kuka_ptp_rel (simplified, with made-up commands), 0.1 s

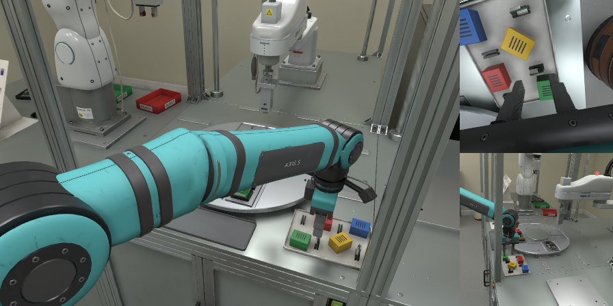R joints 48 11 96 1 73 -116, 536 -517 72, 1 1 -100, -93 38 0, 38. Base. Camera -47 -308 647, 84 0 -54, 0 -100 0

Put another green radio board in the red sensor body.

; hold
